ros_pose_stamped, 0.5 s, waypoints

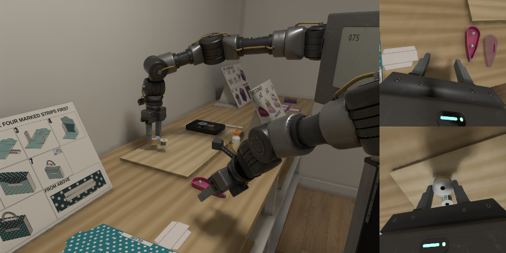R 570 -562 70, 0 0 -100, -77 -64 0, 47. L 519 -72 77, 26 -60 -75, -92 -40 0, 60. Base. Camera 825 586 491, -32 -90 -30, -94 33 4
right_pose: {position: {x: 0.5697, y: -0.5623, z: 0.0697}, orientation: {x: 0.906, y: -0.423, z: 0.002, w: 0.002}}
right_gripper: {position: 0.0467}
left_pose: {position: {x: 0.5186, y: -0.0717, z: 0.0770}, orientation: {x: 0.784, y: -0.511, z: 0.294, w: 0.193}}
left_gripper: {position: 0.0597}
base: {forward: 0.0000, left: 0.0000, turn_left: 0.000}

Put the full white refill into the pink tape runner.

right_pose: {position: {x: 0.5141, y: -0.3649, z: 0.0705}, orientation: {x: 0.864, y: -0.504, z: 0.004, w: -0.003}}
right_gripper: {position: 0.0370}
left_pose: {position: {x: 0.5186, y: -0.0716, z: 0.0770}, orientation: {x: 0.784, y: -0.511, z: 0.294, w: 0.193}}
base: {forward: 0.0001, left: 0.0000, turn_left: 0.000}
